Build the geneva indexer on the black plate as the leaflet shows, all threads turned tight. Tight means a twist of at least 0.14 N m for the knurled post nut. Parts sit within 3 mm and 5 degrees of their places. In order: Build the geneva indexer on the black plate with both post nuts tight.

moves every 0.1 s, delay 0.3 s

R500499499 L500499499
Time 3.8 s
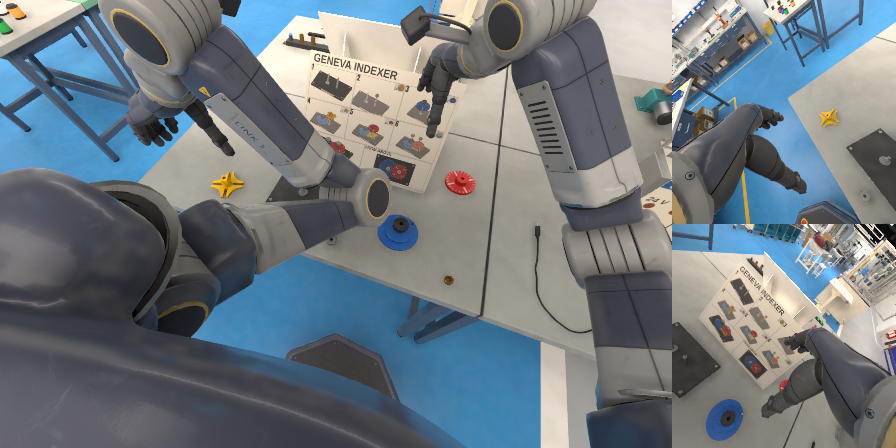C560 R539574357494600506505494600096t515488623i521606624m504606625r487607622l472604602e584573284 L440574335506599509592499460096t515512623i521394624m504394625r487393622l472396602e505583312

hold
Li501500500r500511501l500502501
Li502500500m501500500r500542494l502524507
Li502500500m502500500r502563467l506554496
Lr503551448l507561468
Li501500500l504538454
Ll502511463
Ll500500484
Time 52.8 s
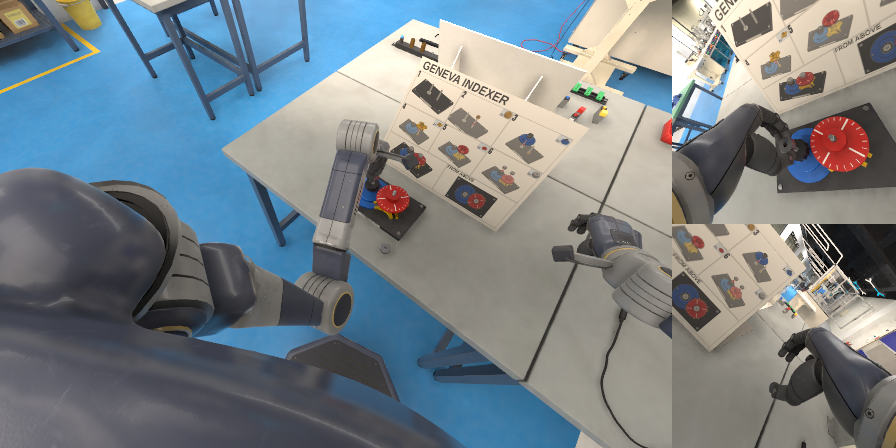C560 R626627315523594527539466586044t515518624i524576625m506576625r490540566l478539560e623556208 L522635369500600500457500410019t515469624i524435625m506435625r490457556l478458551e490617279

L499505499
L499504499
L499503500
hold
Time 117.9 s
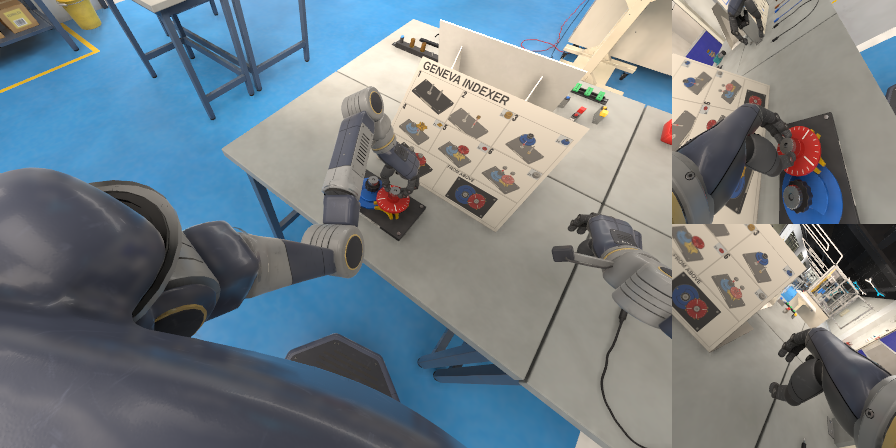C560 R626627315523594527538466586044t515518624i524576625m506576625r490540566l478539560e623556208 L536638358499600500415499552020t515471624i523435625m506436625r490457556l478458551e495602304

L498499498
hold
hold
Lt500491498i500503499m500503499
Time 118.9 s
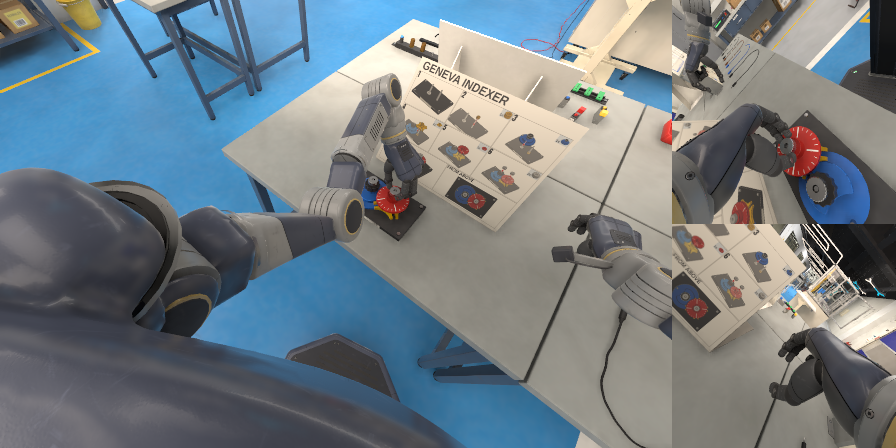C560 R626627315523594527539466586044t515518624i524576625m506576625r490540566l478539560e623556208 L535638358500600500437500577024t515474624i523434625m506435625r490457556l478458551e495597311

L499499499500449500500t500502500i500501500m500499500r500500501l500500501
L498499500500449500500m500499500r500502502
L498500500500449501500i500499500r500503503e497519458
L499500500500448501500i500498500r500502506l501503503
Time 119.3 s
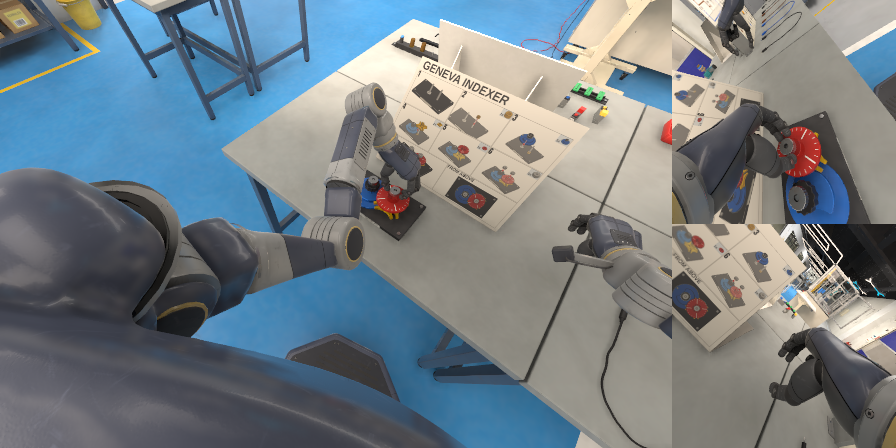C560 R626627315522594527539466586044t515518624i524576625m506576625r490540566l478539560e623556208 L536637358500600500404500528029t515475624i523432625m506431625r490457556l478458551e495608296

L499500499500448500500m501499500l500501503
L499500499500448500500l501502506e498508466
L499500500500448500500r500500502
L500499500501448501500r500500502l501501504
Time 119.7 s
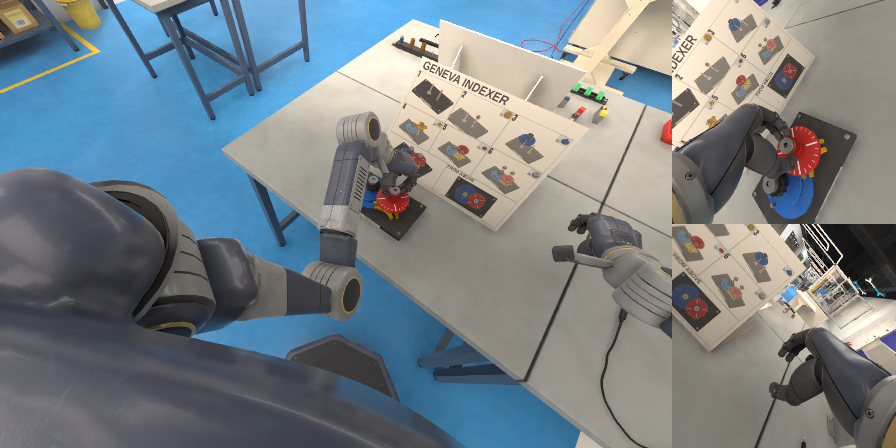C560 R626627315523594527539466586044t515518624i524576625m506576625r490540566l478539560e623556208 L535637358499600499413499451031t515477624i524431625m506430625r490460561l479460553e492616278

L500499499501448501500r500500502
L501500499500449501500r500500502
L500500499500449501500
L500499499500448501500
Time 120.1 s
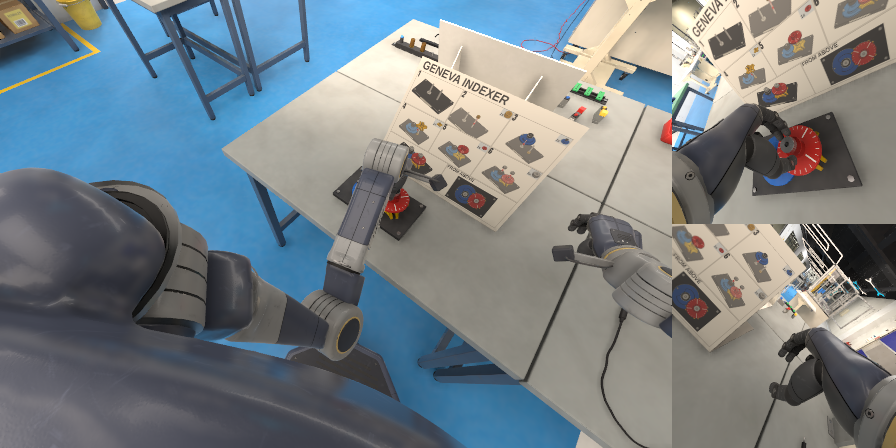C560 R626627315522594527539466586044t515518624i524576625m506576625r490540566l478539560e623556209 L535637358500600499474500403032t515477624i524430625m507430625r490460564l479461559e496614268

L500499500500447501500
L499499500500448501500e533461527
L499498500500449501500
L499498499500452500500
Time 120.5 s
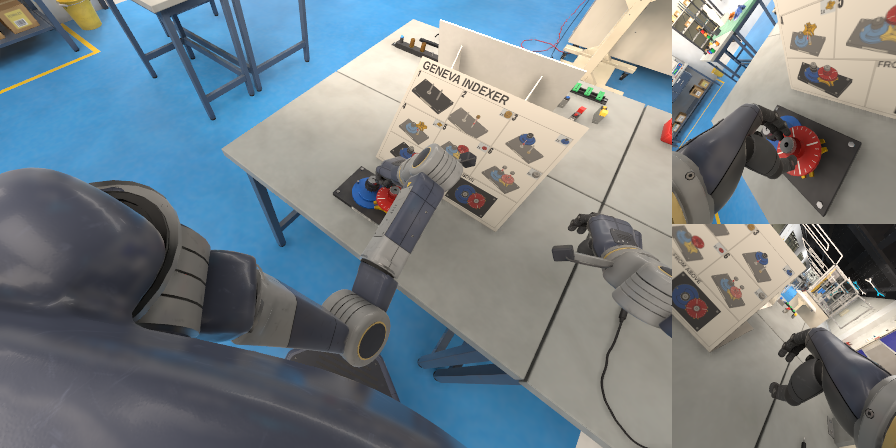C560 R626627315523594527539466586044t515518624i524576625m506576625r490540566l478539560e623556209 L536637358501600500550499413032t515477624i524430625m507430625r490460566l479461559e508604272

L498498500500459500500
L498498500500476500500
hold
hold
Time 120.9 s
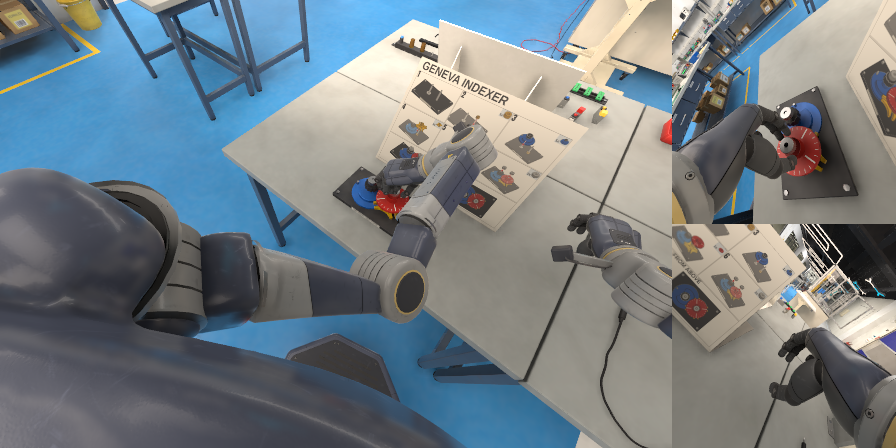C560 R626627315523594527539466586044t515518624i524576625m506576625r490540566l478539560e623556209 L535638358500600500596500471032t515477624i524430625m507430625r490460566l479461559e517588287

hold
Lt500496500i500503500m500504500
L499500500499501500500t500495500i500504500m500505500
Lt500495500m500505500
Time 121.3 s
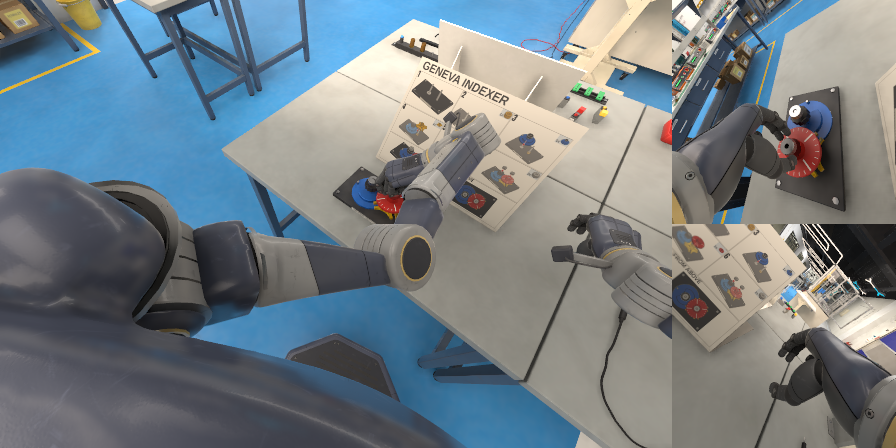C560 R626627315523594527539466586044t515518624i524576625m506576625r490540566l478539560e623556208 L535637358500600500599500484032t515477624i524430625m507430625r490460566l479461559e517586289

L499500499500502500500t500496500i500504500m500504500
L499500499501505500500t501492498m500503499
L498499499500510500500t502481494i499507498m499508496r500500498l500499498
L498500499500524499500t503474490i498511496m499512494r500500497l501500497
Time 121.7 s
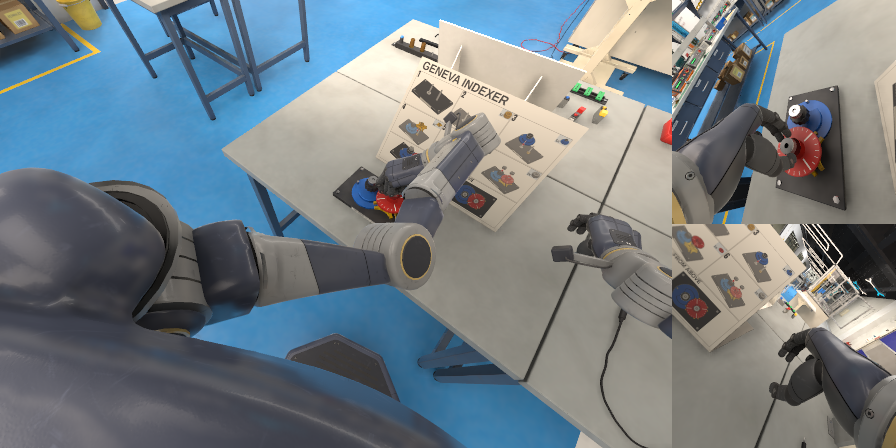C560 R626627315522594527539466586044t515518624i524576625m506576625r490540566l478539560e623556208 L535637358500600499599500483024t515473625i524434625m507434625r490460566l479461559e517586289

L498500500500537499500t501478492i499509497m499510496l501500497e490529465
L498499499500546500500t501478493i499510497m500510497r500500497l501500497
L498499500500550500500i499511497r500500497
L498500500500552500500t500480493i498510497l500500498
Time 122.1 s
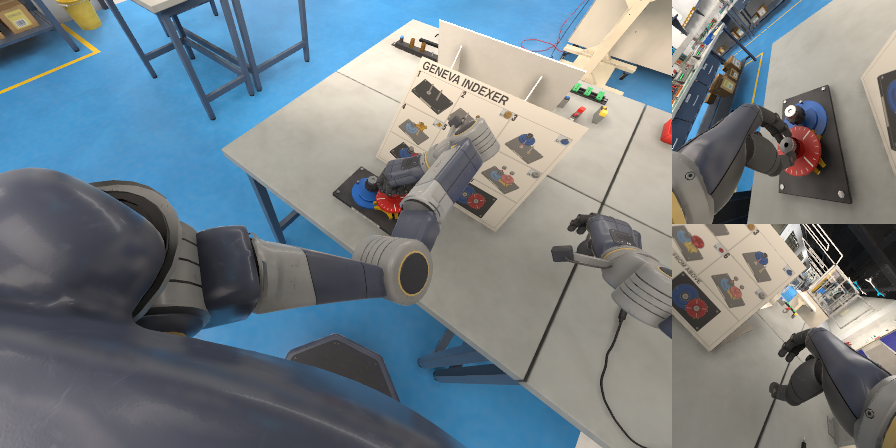C560 R626627315522594527539466586044t515518624i524576625m506576625r490540566l478539560e623556208 L536638358501600500590499457020t516470624i523435625m506436624r490460563l479461557e514595279

L499500500501552500500t500482495i498509498m500509497r500500497l500500498
L499500500501552500500t500484495i499507498m500507497l500500498
L499500500500552500500t500486496r500499497l500499498e477518498
L499500499500552500500t500487497i500505499m500506498
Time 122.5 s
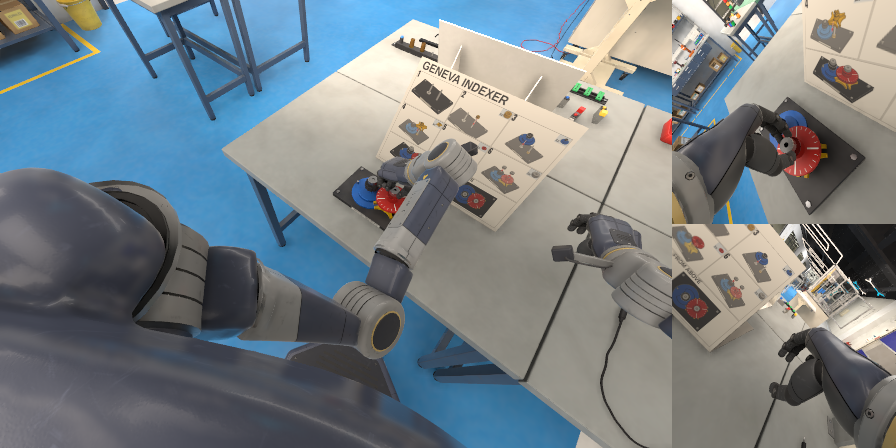C560 R626627315523594527539466586044t515518624i524576625m506576625r490540566l478539560e623556209 L536638358500600499535499406020t516470624i523435625m506436625r490460560l479461555e503609268

L499500499500552499500t500488497m500505498l500499499
L499500499499552499500t500489497i499504499r500499499l500499499
L499500499499552499500t500490497
L499500499500552499500t500491498m500505499r499499499l500499499e506490534
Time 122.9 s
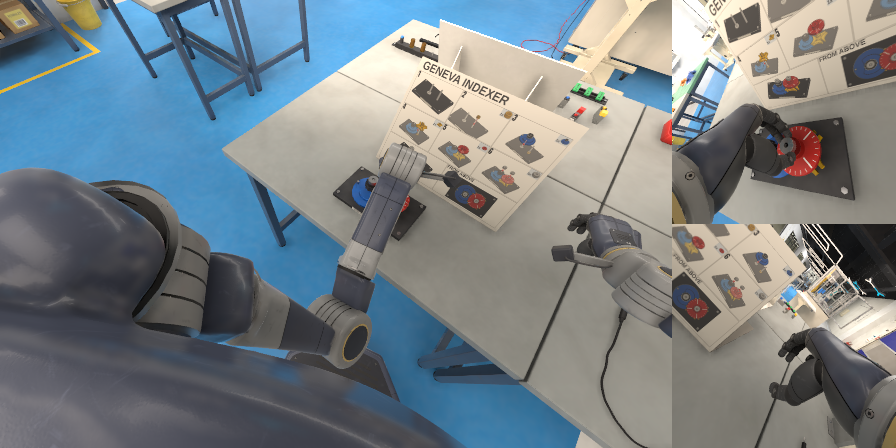C560 R626627315522594527539466586044t515518624i524576625m506576625r490540566l478539560e623556209 L536638358499600500458500409020t515471624i524435625m506436625r490460557l479460552e494616271

L500500499500552499500r499499499
L500500499500552500500t500489497m500505498r499498499
L499500499500552500500
L499499499500552499500t501489497
